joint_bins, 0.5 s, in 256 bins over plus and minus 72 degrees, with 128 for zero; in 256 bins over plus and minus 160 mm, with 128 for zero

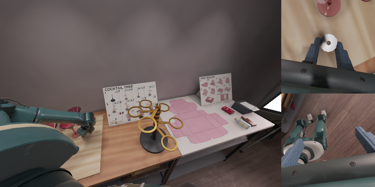R joints 145 72 -97 139 -43 106 -107, 215 -250 473, 0 0 -100, 0 -100 0, 110. L joints 47 83 -90 103 -133 67 136, 295 546 67, -4 46 -89, 100 9 1, 32. Torso joints 496. Base. Head 25 34. Camera 109 38 662, 75 35 -56, 43 -90 0

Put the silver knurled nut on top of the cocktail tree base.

128 128 128 128 128 128 128 255 140 132 141 152 129 146 99 0 128 128 128 128 128 128
